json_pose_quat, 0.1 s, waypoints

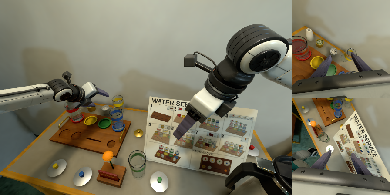R 369 -206 279, 23 12 -97, 49 -87 0, 82. L 721 97 171, 63 -32 -71, 11 -87 49, 83. Base. Head -14 38. Camera 154 -21 590, 77 -19 -61, -24 -97 0
{"right": {"position": [0.369, -0.206, 0.279], "rotation": [0.031, -0.960, -0.249, -0.127], "gripper": 0.082}, "left": {"position": [0.721, 0.097, 0.171], "rotation": [0.221, 0.914, 0.134, 0.312], "gripper": 0.083}, "base": [0.000, 0.000, 0.000], "head": [-0.244, 0.659]}

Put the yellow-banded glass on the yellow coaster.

{"right": {"position": [0.370, -0.205, 0.279]}, "left": {"position": [0.721, 0.079, 0.169], "rotation": [0.189, 0.924, 0.023, 0.333]}, "head": [-0.240, 0.658]}
